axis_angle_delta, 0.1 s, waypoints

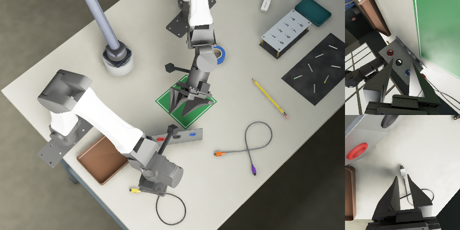R 368 -189 18, 13 10 -99, 91 39 16, 25. L 284 -36 63, 26 -81 -52, 53 57 -62, 45. Camera 760 -548 1482, -30 31 -90, 76 65 -3

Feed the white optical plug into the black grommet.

right position: 0.4 -0.1 -0.1; rotation: -0.06 -0.70 -0.71 1.0
left position: 0.0 0.0 0.0; rotation: 0.49 0.78 0.38 0.1
